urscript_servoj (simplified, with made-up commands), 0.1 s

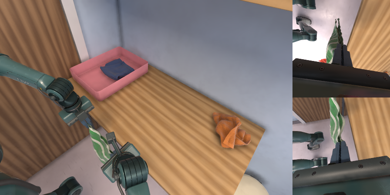R joints 101 58 -81 119 -64 65 -31, 402 -99 924, 12 64 -76, 99 0 15, 2. L joints 143 28 -124 110 -52 66 153, 406 88 919, 13 -10 -99, 99 0 14, 3. Torso joints 196. Base. Camera 303 -340 1475, 50 47 -72, 70 -72 2
right: servoj([1.7659, 1.0108, -1.4099, 2.0687, -1.1092, 1.1309, -0.5454])
right: rq_move(250)
left: servoj([2.5004, 0.4909, -2.1592, 1.9245, -0.9017, 1.1568, 2.6701])
left: rq_move(249)
set_torso([0.196])
set_base([0.000, 0.000, 0.0000])

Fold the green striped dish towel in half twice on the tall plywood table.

right: servoj([1.7787, 1.0061, -1.4020, 2.0600, -1.0970, 1.1440, -0.5414])
right: rq_move(251)
left: servoj([2.5103, 0.4921, -2.1501, 1.9112, -0.8877, 1.1768, 2.6621])
left: rq_move(255)
set_torso([0.179])
